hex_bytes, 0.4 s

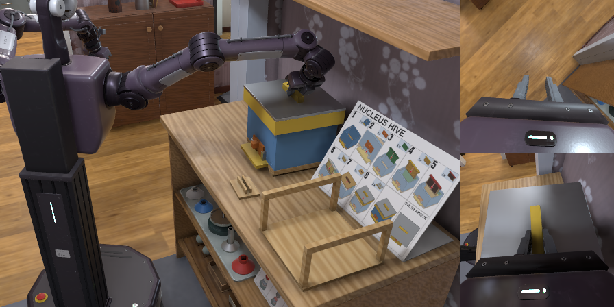R 221 647 1432, -23 73 65, 94 0 34, 22. L -559 804 2001, 17 92 36, 91 0 -42, 34. Base. Camera 900, 1 53 85, 100 -1 0

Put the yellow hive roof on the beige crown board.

7B98008628027F3800A91800800800800800800B14800800800
